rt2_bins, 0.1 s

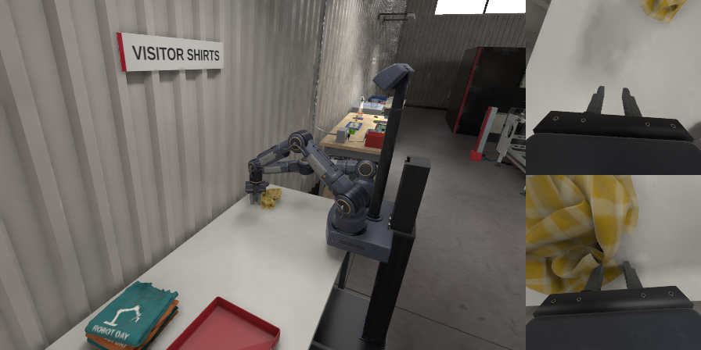R 693 -104 15, 0 -1 -100, -3 100 -1, 36. L 580 102 133, -1 0 -100, -84 -55 1, 32. Base. Camera -64 1339 889, 40 -83 -39, -89 -45 4

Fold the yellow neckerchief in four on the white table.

0 128 128 127 128 128 128 172 128 128 128 128 128 128 180 128 128 128
